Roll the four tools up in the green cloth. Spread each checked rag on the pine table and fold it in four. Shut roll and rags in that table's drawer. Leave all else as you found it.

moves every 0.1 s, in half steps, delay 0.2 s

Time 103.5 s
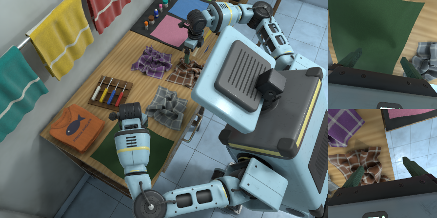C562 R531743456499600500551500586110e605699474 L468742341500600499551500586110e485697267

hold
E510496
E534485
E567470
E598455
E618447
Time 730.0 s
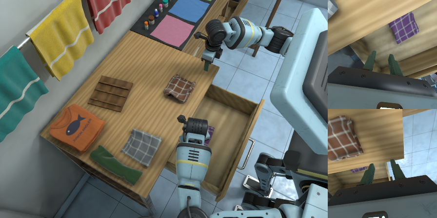C562 R544733427501600500549500587046e615698437 L523749332502600504595497531040e517694252

R431504453e435482451 L451482481496534502500
R438506456 L444494489498534501500
R443508458500502500500 L434500495499532503500
R445510457 L425500500501532502504
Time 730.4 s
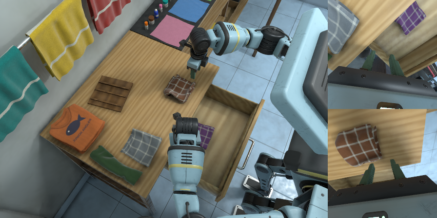C562 R527734416501600500549500587046e601693427 L510742327501600501600499501040e517690250

R446514454 L421500502500532500500
R448516453 L421500506500532500500
R452518458 L430500508501532502500
R459518461499502503500 L438500506499532503500e499490528
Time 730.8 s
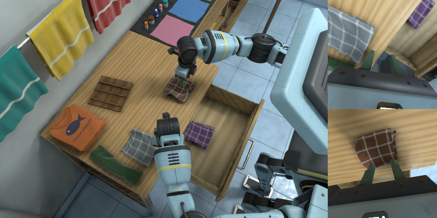C562 R516737407501600500550500587046e590692413 L496742327501600500598499480044e517690254

R468514470 L453500505499532503500e499488523
R479508482 L469500505501530502503
R491504491 L486500503501518502500
L496500502
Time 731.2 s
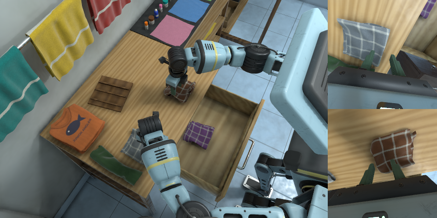C562 R508740399500600499551500586046e584691402 L483742328501600500590500457044e517688259

hold
hold
hold
hold
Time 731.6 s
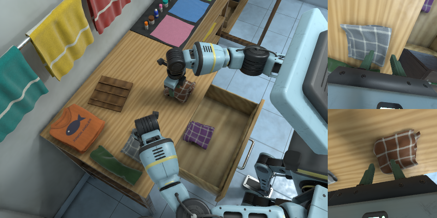C562 R507740399500600499550500586046e584691401 L482742328500600501588500452047e517688259

R500506500500502500500 L500508500501498502500
R502516499500504500500 L499516498501496502500
R504526498500506500500 L500528496502494504500
R504532498 L501534497502494504500
R504532498502504499500 L501534497502494504500
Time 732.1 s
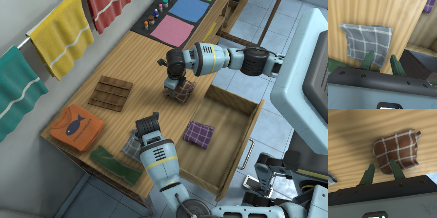C562 R507744399500600499553501585046e584693402 L482745328498600501589502455047e517690258

R502528499502504499500 L499528498502494504500
R502524499500504500500 L501522497
R500518500 L502516499
R500512500 L500510500
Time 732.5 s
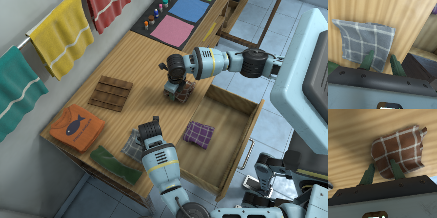C562 R508750398500600500555500583046e585697402 L482752327496600502591505458047e517693256

R500512500 L500510500
R500510500 L500508500
R500506500 L500506500
hold
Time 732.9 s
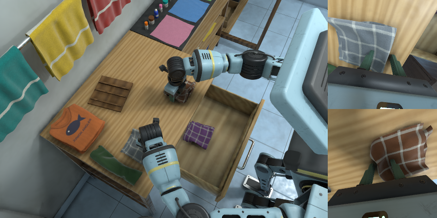C562 R508752398500600500555500583046e585698401 L482754327496600502591505458047e517695256

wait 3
L500504500
L500506500
hold
hold
R499504498499500498494 L498504501500500500495
L496504502
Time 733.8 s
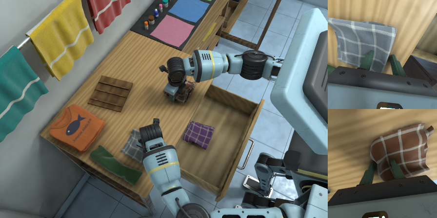C562 R508752398500600500555500583046e585698401 L482754327496600503591505458047e517695256

R498504496498500501495 L496504502499500498495
R498504496 L496504502
R498504496500500500495 L496504502499500498495
L496504502500500500500
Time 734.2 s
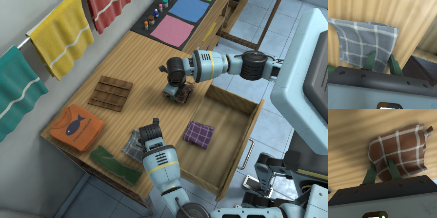C562 R508752398500600500555500583035e585698401 L482754328496600502591505458037e517695257

R498504496498500501495 L498504501500500500495
R496504497
R496504497500500500495 L499504498499500498495
hold
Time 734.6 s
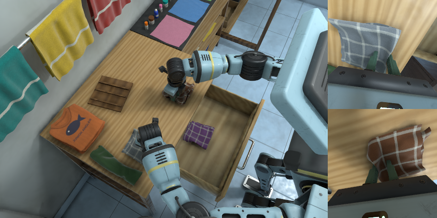C562 R508752397500600500555500583025e584698400 L481754328496600503591505458027e517695258

R498504496500500500495 L499504498500500500495
R497504495 L502504499
R497504495497500499495 L502504499499500498495
R498502496
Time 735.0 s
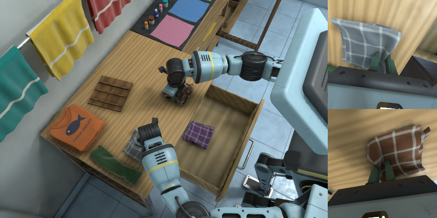C562 R507752397500600500555500583016e584697399 L481754328495600503591505458018e517695257

R498502501500500500497 L499502498500500500496
R498500501
R500502500500500500497 L499500498500500500497
R500500500
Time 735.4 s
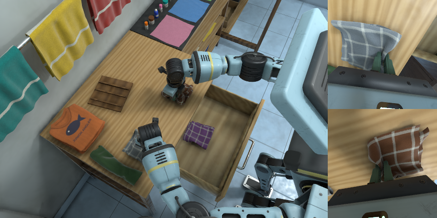C562 R507752396500600500555500583009e584697398 L482754328496600503590505458009e517695257

L499502498499498498497
hold
R500506500500500500497 L500502500500500500500
L500502500500500500505
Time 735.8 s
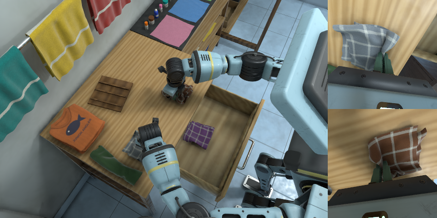C562 R507751396500600500555500583006e584697399 L481754328496600502591504458003e517695257

L498502501500500500500
hold
R500504500 L498498501
R500498500500500500505 L498492501499500498500
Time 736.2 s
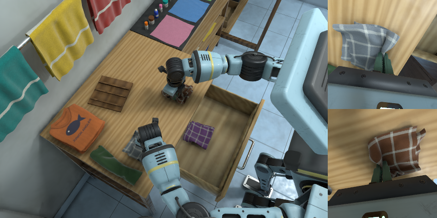C562 R507751396500600500555500583004e584697399 L481754328496600503591505458003e517695257

R501488502 L498484501
R503476505 L496474502499500498500
R506466506e504480516 L495466503498500496500
R507460508 L495460503
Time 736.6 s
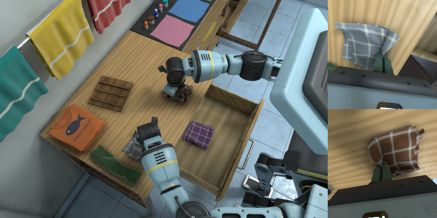C562 R507749397500600500555500583004e584696400 L481751328497600502591503458003e517693258

R507458508 L496458505499500498500
R508458507 L495458503499500498500
R509456509 L495456503499498498500e499472510
R511458508 L495458503499492498500
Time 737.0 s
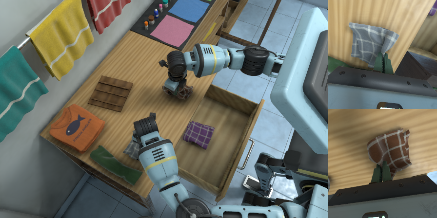C562 R508740398500600500555500583004e585691404 L480742329499600501591501458003e517689260

R512456509 L495454503499490498500
R515454510500498500500 L497450504500490500500
R517452511 L498448505500490500500
R520454512 L497450504500490500500
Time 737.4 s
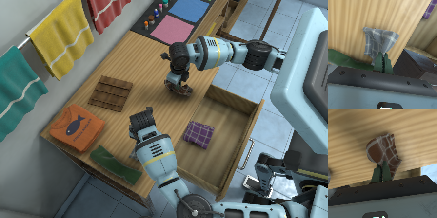C562 R511729400500600500555500584004e587688408 L479731329500600501593500464003e517683262

R522462511 L497458504500490500500
R523472513499498498500 L498468505500490500500
R527480513e518494529 L504480503500484500500
R532486512e523494535 L509488500500476500500
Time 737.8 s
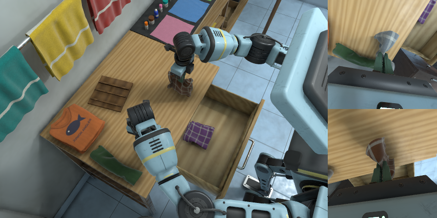C562 R516721403500600500554500584004e590685413 L478722330500600501596500471003e517679265

R541490512500498500500e534490545 L516490496500470500500
R547492511e537488548 L526492493499468498500
R553494510500498500500e543486550 L535494490499468498500
R558494510e549478549 L541496487500468500500e496496468
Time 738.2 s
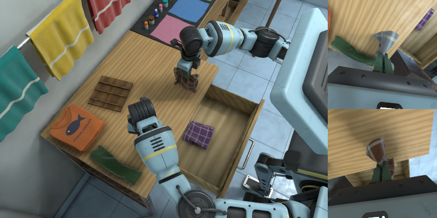C562 R525718406500600500553500585004e597683423 L482719330500600500600500492003e517678262

R559496509499498498500e550480546 L544496485500468500500
R561496508e547490541 L546496484502468499500
R558498507499498498500 L544498485501468497500
R555498505 L543500486499468498500
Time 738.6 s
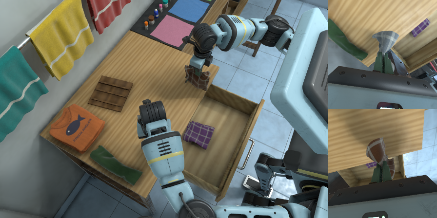C562 R538717407500600500552500586004e608680433 L491718327499600501599501516003e517678255

R550498505500498500500 L542500489499468498500
R550504505 L541504487499468498500
R551508502499498498500 L541506487500468500500
R551510502 L543510486500468500500
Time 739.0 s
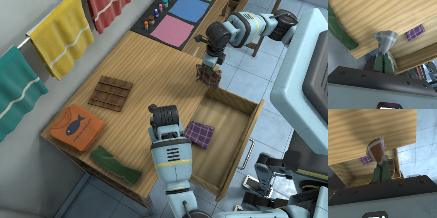C562 R548717408500600500551500586004e617681440 L500718324500600500593500537003e517679250

R551512502500498500500 L545512487501468497500e503504476
R553516501 L547516486501468497500e503502480
R550518500 L545516487500468500500
R546518500499498498500 L541516487499468498500
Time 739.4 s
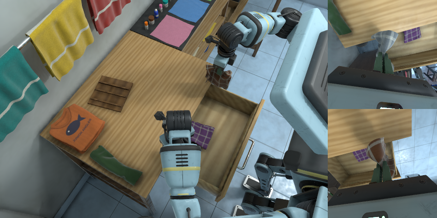C562 R559720409500600500550500587004e627683445 L509721321500600501581500559003e518680245

R541516500 L536516487499468498500
R534514500500498500500 L531514490500468500500
R527512499 L526512493502468499500
R518508499 L518508495501468497500
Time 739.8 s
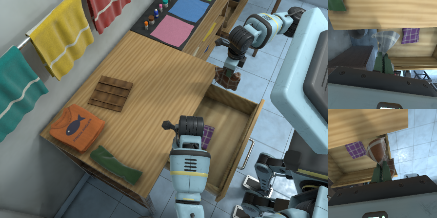C562 R569724409500600499549500587004e634685448 L518724318500600500565500576003e518682242

R509504500499498498500 L510504497499476498500
hold
L500500500500498500500
hold
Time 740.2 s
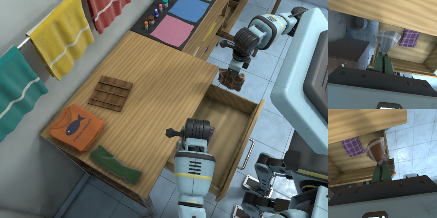C562 R573725409501600499548500588004e636686448 L521726317500600500548500588003e518683241

R500500500
hold
hold
hold
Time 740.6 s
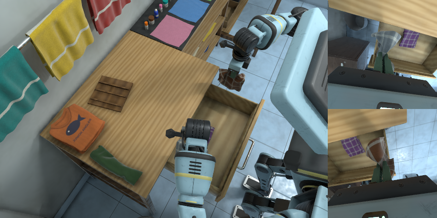C562 R573725409501600499548500588004e636686448 L521726317500600500548499588003e518683241

hold
hold
hold
hold
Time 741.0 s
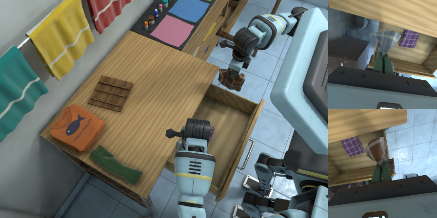C562 R573725409501600499548500588004e636686448 L521726317500600500548499588003e518683241

R500500500501500502500
hold
hold
hold
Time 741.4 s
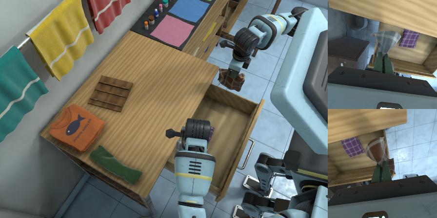C562 R573725409500600500548500588004e637686448 L521726317500600500548499588003e518683241

L503512505
L506526511
L508544514e498514513
Re500494500 L510556518e498518513
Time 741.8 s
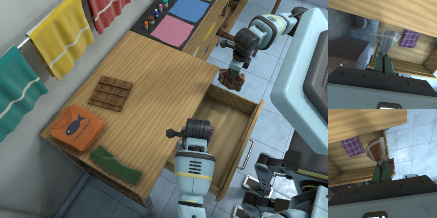C562 R573725409500600500548500588004e637686448 L522729319500600500548500588003e518684242

L509558516
L506556511
L502552504501500502500
L498546496
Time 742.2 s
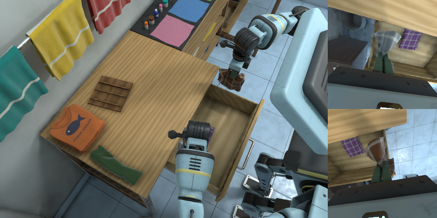C562 R573725409500600500548500588004e637685448 L524741322500600500548500588003e518689245

L493544492
L491542487499498503500
L491540487
L491540487
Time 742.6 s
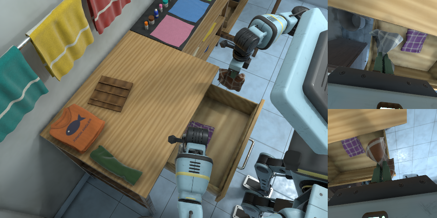C562 R573725409500600500548500588004e637685448 L522752320499600500548501588003e519694243

L491538491501500502500
L491538496499500503500
L488536499497500504500e500508504
L487534505496500505500
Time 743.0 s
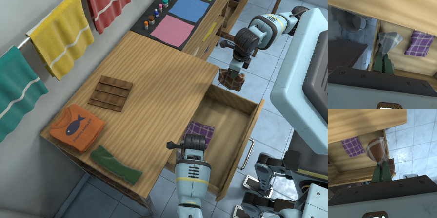C562 R573725409500600500548500588004e637685448 L521759318498600500548501588003e519698242

L483530507497500506500
L484530509496500505500
L491524512494500506500
L498520517493500508500
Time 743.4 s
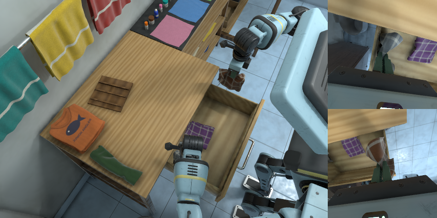C562 R573725409500600500548500588004e637685448 L517766319494600497548506588003e519700245

L505516522491498509500
L511514528490498507500
L514516531492500507500
L513518529492500507500
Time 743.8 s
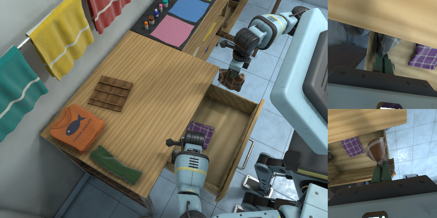C562 R573725409500600500548500588004e637685448 L518770324489599490547514587003e519702254

L513518525490498507500
L512518523490498507500
L511522524490500507500
L511524521490500507500e508506548
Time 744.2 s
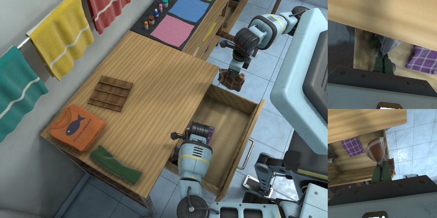C562 R573725409500600500548500588004e637685448 L521774330483597484545522587003e520705264

L511524521490500507500
L512524523490500507500
L512524523492498507500
L512524523492498507500
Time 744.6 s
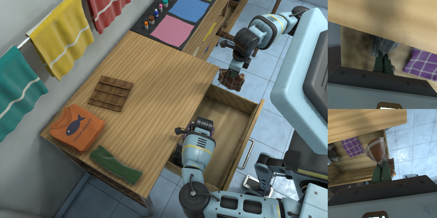C562 R573725409500600500548500588004e637685448 L524780335478594475543532584003e522707275

L512526523491500505500
L512526523491500505500
L513524520489500506500
L513522520491500505500
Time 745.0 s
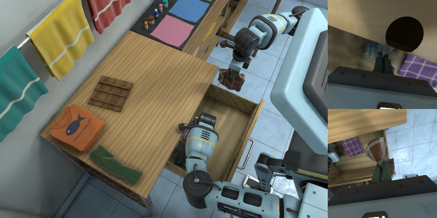C562 R573725409500600500548500588004e637685448 L526786340474591469541540582003e526711284

L510520519494500506500
L510518518496498505500
L512518518496500502500
L512518518496500502500
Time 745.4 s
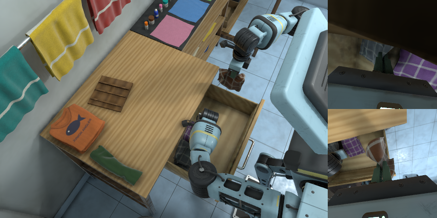C562 R573725409500600500548500588004e637685448 L528790344471589465539544580003e531714292

L511516517496500502500
L509514513496500502500
L507510510496500502500
L506506506496500502500
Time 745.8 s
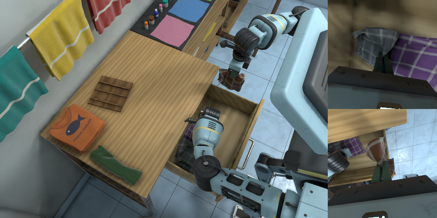C562 R573725409500600500548500588004e637685448 L531793348470588462539547579003e535717298

L502502504
hold
hold
hold
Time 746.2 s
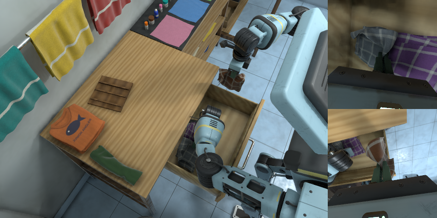C562 R573725409500600500548500588004e637685448 L531794348470587461538549578003e536717300

L500500500
hold
L500500500498500501510
L498498496
L496496493500500500510
L496494493
L496494493500500500505
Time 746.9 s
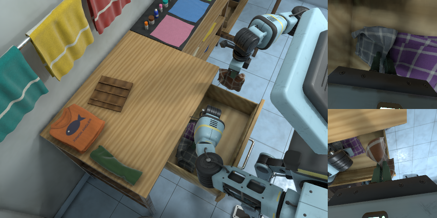C562 R573725409500600500548500588004e637685448 L531794348469587461538549578020e536717299

L498494496
L500492500
L504490503502500499500e494488501
L505488504504500498500
